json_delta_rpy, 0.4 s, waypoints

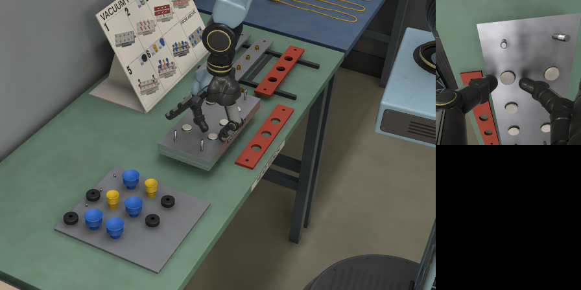R 561 143 85, 3 0 -100, 97 -25 3, 32, tips 0 -29 175, 30 115 165, 0 27 178, -30 115 164. Base. Camera 105 1472 1144, 25 -75 -62, -93 -35 5

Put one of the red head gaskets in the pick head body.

{"arm": {"position": {"x": -0.6, "y": -0.1, "z": 31.2}, "grip": 0.22, "thumb": {"thumb_x": 0.0, "thumb_y": -0.7, "thumb_z": 0.0}, "index": {"index_x": 0.0, "index_y": 8.4, "index_z": -6.6}, "middle": {"middle_x": 0.0, "middle_y": 1.0, "middle_z": 0.0}, "ring": {"ring_x": 0.0, "ring_y": 9.1, "ring_z": -7.2}}}
